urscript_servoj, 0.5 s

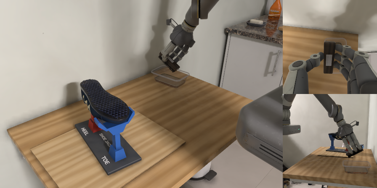R joints 31 42 15 96 13 21 37, 738 -172 151, 48 9 -87, 16 -99 -2, 28, tips 0 -29 175, 30 23 178, 0 23 178, -30 22 178. Torso joints 782. Base. Camera -90 613 588, 70 -52 -49, -60 -80 -1
servoj([0.5440, 0.7321, 0.2612, 1.6815, 0.2243, 0.3718, 0.6490])
rq_move(208)
set_thumb([0.000, -0.029, 0.175])
set_index([0.030, 0.023, 0.178])
set_middle([0.000, 0.023, 0.178])
set_ring([-0.030, 0.022, 0.178])
set_torso([0.782])
set_base([0.000, 0.000, 0.0000])

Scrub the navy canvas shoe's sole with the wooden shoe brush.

servoj([0.2652, 0.4571, 0.0752, 1.9151, 0.2451, 0.4235, 0.9793])
rq_move(233)
set_thumb([0.000, -0.006, 0.167])
set_index([0.030, 0.010, 0.174])
set_middle([0.000, 0.010, 0.174])
set_ring([-0.030, 0.009, 0.174])
set_base([0.000, 0.000, -0.0004])
